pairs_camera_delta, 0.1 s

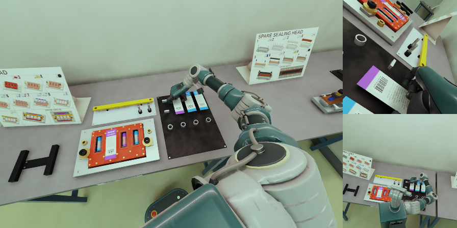R 33 -69 821, -2 56 83, -97 17 -14, 33, tips 15 14 110, 15 80 110, 6 44 74, -10 40 66, -22 39 60. Base. Head -30 56. Camera 1540, 0 -55 -83

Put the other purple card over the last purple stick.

position x=+0 y=+0 z=+0 grip=-9 thumb thumb_x=+1 thumb_y=+7 thumb_z=-1 index index_x=+0 index_y=-1 index_z=+0 middle middle_x=+0 middle_y=+0 middle_z=+0 ring ring_x=+0 ring_y=+0 ring_z=+0 little little_x=+0 little_y=+0 little_z=+0 | base forward=+0 left=+0 turn_left=+0.0 | head pan=+0.2 tilt=-0.1
